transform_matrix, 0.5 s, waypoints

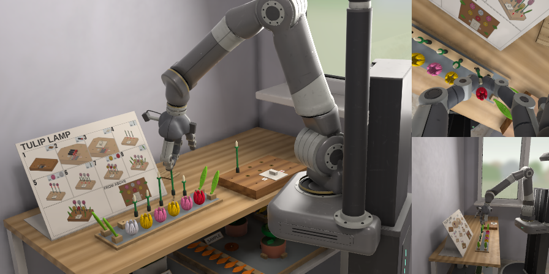R 541 -16 956, 23 -7 -97, 15 -98 11, 2, tips 0 -14 175, 30 115 165, 0 11 177, -30 115 164. Base. Camera -342 1381 1608, 45 -83 -33, -89 -46 -6
matrix: 0.963 0.148 0.226 0.541 0.167 -0.983 -0.070 -0.016 0.212 0.105 -0.972 0.956; gripper: 0.002; thumb: 0.000 -0.014 0.175; index: 0.030 0.115 0.165; middle: 0.000 0.011 0.177; ring: -0.030 0.115 0.164
base: 0.000 0.000 0.000

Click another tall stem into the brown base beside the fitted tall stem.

matrix: 0.959 0.146 0.243 0.532 0.168 -0.983 -0.073 -0.121 0.228 0.110 -0.967 0.978; gripper: 0.000; thumb: 0.000 -0.004 0.171; index: 0.030 0.099 0.175; middle: 0.000 -0.004 0.170; ring: -0.030 0.100 0.175
